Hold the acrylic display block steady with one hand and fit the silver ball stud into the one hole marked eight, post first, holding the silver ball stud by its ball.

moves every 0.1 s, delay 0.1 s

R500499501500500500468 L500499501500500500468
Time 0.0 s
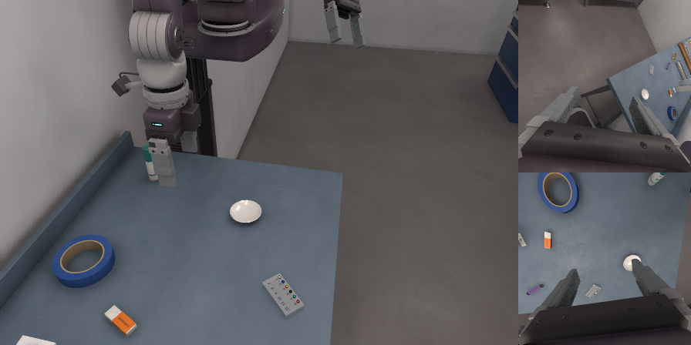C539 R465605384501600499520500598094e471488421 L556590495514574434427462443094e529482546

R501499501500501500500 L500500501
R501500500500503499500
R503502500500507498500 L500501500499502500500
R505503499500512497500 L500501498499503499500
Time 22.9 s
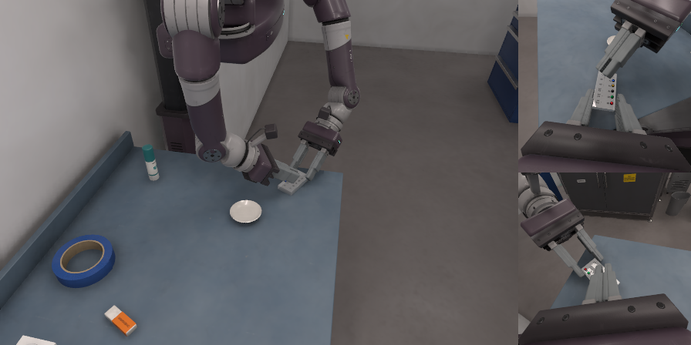C539 R521645426578558523528500404004e474542407 L524651436450560437421500562040e536556501

R500501501
R500502501
R500502501
R500501502
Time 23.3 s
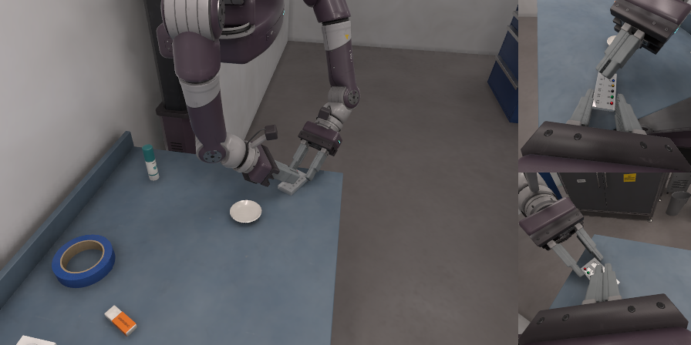C539 R521646426578558523528500404004e474543407 L524651436450560437421500562040e536556501

R500502501
R500502501
R500501501
hold
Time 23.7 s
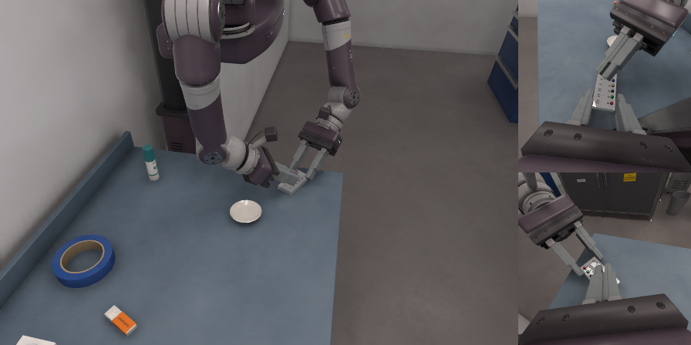C539 R521647427578558523528500404004e474544407 L524651436450560437421500562040e536556501

hold
R500500501
R500502501
R500503501
R500503501
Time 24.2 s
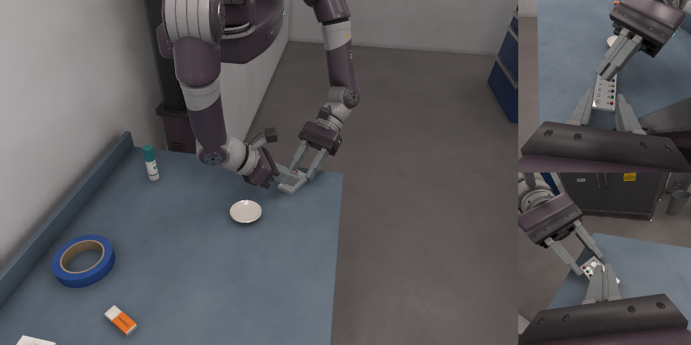C539 R521648427578558523528500404004e474545407 L524651436450560437421500562040e536556501

R500502501
R500502501
hold
hold
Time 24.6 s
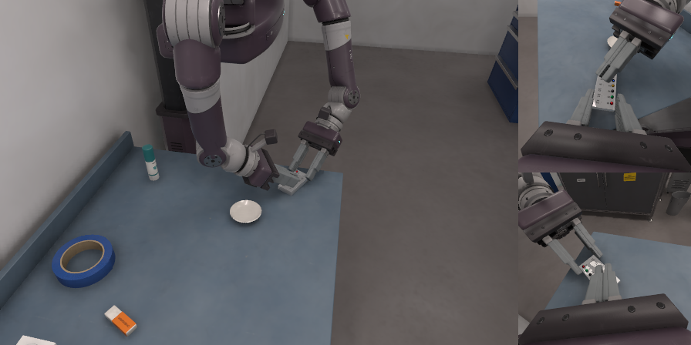C539 R521649427578558523528500404004e474546407 L524651436450560437421500562040e536556501

R500501501500500501510
R500501501500500501509
hold
hold
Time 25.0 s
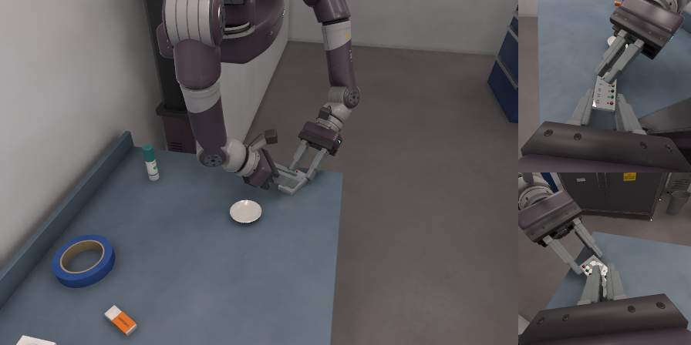C539 R521649427578558523528500404013e474546407 L524651436450560437421500562040e536556501

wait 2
R500500501
R499494501
R498489500499499500500
R497488500499494501500
R496490499499488501500
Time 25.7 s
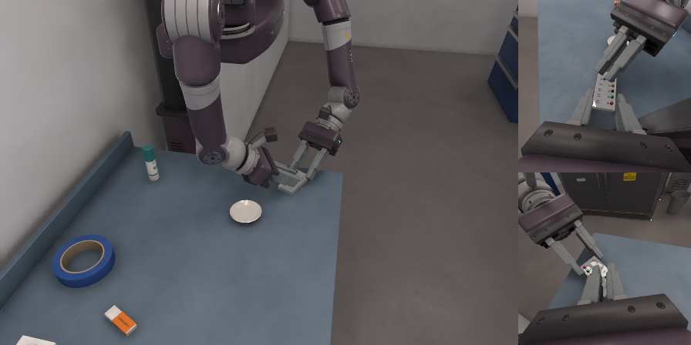C539 R521647427578559523529500404013e474544407 L524651436450560437421500562040e536556501

R495493499500482502500
R494495498499479502500
R493496498499477502500
R493496498499477502500
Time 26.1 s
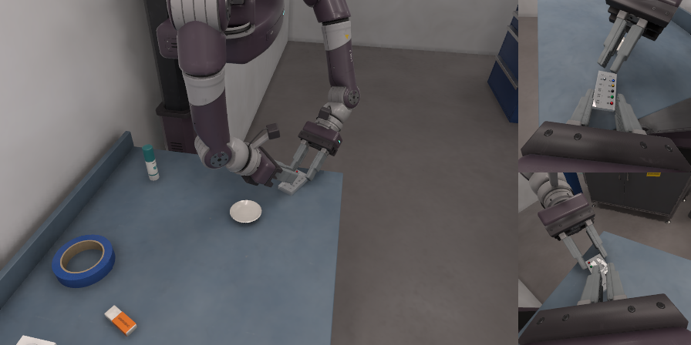C539 R519643426569561539550500413013e478539405 L524651436450560437421500562040e536556501

R494497497499480503500
R494498498499483502500
R496498499500488501500
R497498499500492501500
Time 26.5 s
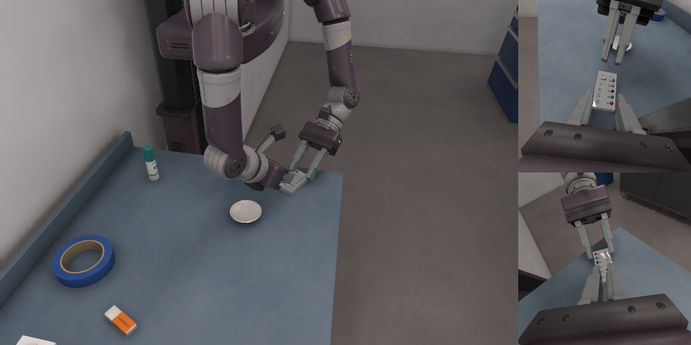C539 R516642424553563557573500432013e484537402 L524651436450560437421500562040e536556501

hold
hold
hold
R500499501500500500540
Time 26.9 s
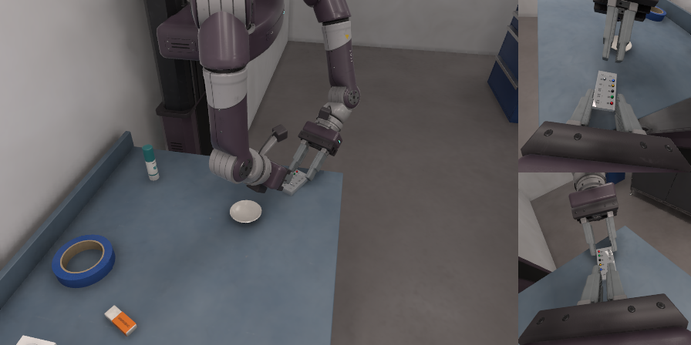C539 R516642424548564560578501437013e486537402 L524651436450560437421500562040e536556501

R500499501500500500540
R500499501500500500540
R500499502500500500512
hold
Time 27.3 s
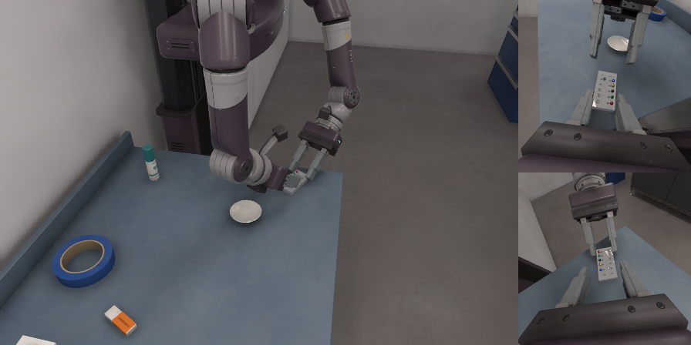C539 R516642424548564560578501437058e486537402 L524651436450560437421500562040e536556501

R499499501
hold
hold
R500501502
R501505502
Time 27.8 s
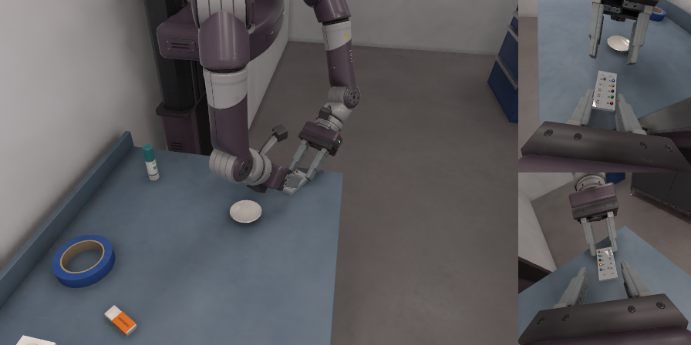C539 R516642424548564560578501437058e486537402 L524651436450560437421500562040e536556501

R502511503
R503517504
R504518505
R503514504
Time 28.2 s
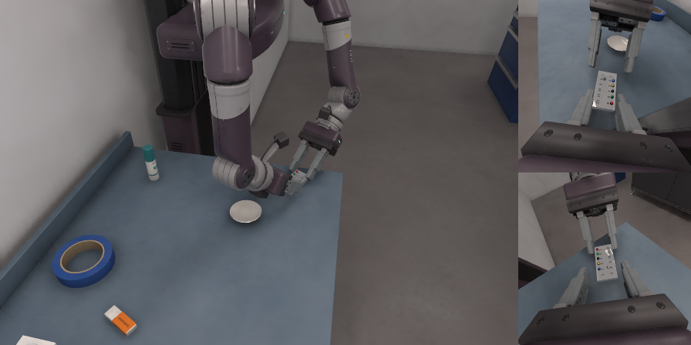C539 R517648425548564561578501437058e487542402 L524651436450560437421500562040e536556501

R501508503
hold
hold
hold
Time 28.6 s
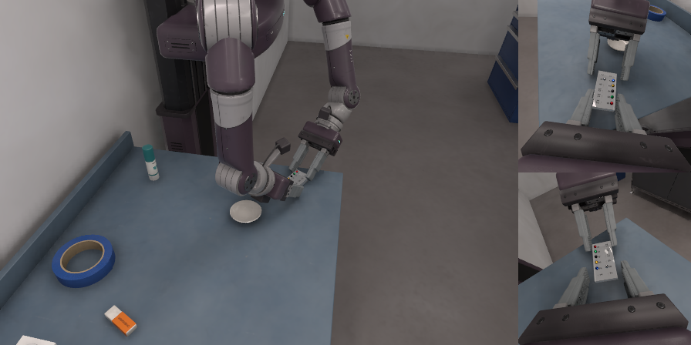C539 R518651426548564560578501437058e488546402 L524651436450560437421500562040e536556501

R500499501499500499460 L499500501500500500523
R500499501499500499460
R500499501500500500460
R499499501500500500490
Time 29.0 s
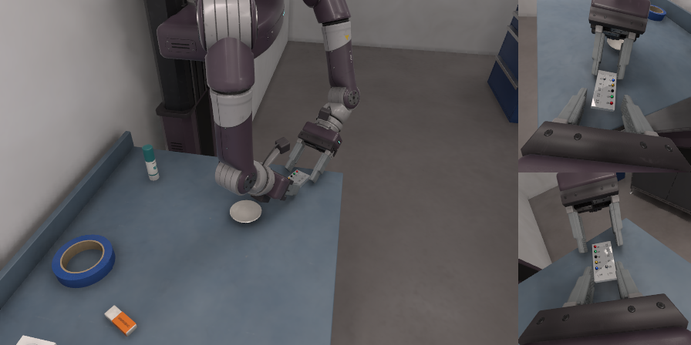C539 R518651426548564560578500437039e488546402 L524651436450560437421500562063e536556501

R499499501500500500490
R499499501500500500490
hold
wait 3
L502496505
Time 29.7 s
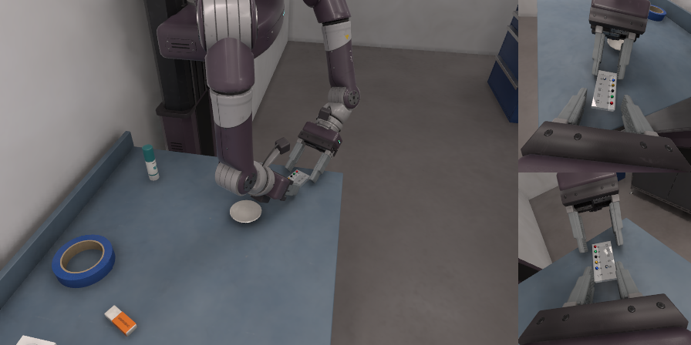C539 R518651426548564560578501437039e488546402 L524651436450560437421500562063e536556501

R500498501 L506493510
R500493498500502500500 L512487517
R499489494500504500500 L518481523
R498487489500508500500 L522476529
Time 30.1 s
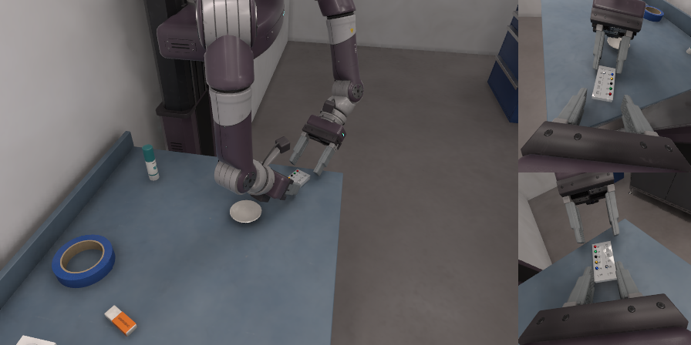C539 R518649425549564559577501436039e487545402 L527647440451560437421500562063e539552503

R498488483500513500500 L524474532
R498492477500519500500 L523475531
R498496472500524500500 L520478527
R498498469500527500500 L513484520501501500500
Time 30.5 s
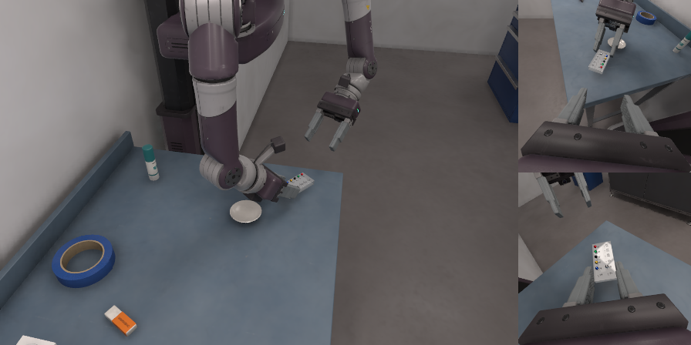C539 R517646416561564547560501420039e482541402 L537637453451560437421500561063e547541510

R497498468499527500500 L508490512
R497498468499527500500 L504495506
R496498468499528500500
R496499467499528500500
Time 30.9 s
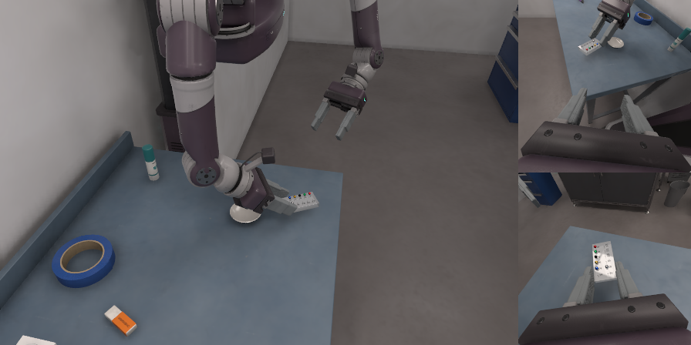C539 R517645402574564520525501403039e474540403 L541634457450560437421500562063e550536514

R495499467500528499500 L499499501
R495499467499528500500
R494499467499528500500
R494500468500528500500
